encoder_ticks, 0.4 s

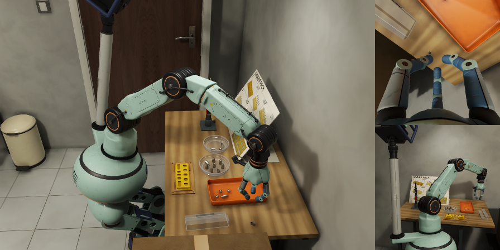R joints 59 38 67 11 70 -59, 312 -518 110, 1 0 -100, 100 -6 1, 22, tips 0 -19 146, 17 9 147, -17 9 146. Torso joints 161. Base. Camera -214 -1216 987, 30 77 -56, 93 -36 0
2719,2483,2806,2170,2841,1376,22,0,-19,146,17,9,147,-17,9,146,161,0,0,2048

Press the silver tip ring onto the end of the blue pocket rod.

2744,2569,2682,2171,2879,1396,22,0,-18,146,17,9,147,-17,9,147,161,0,0,2048
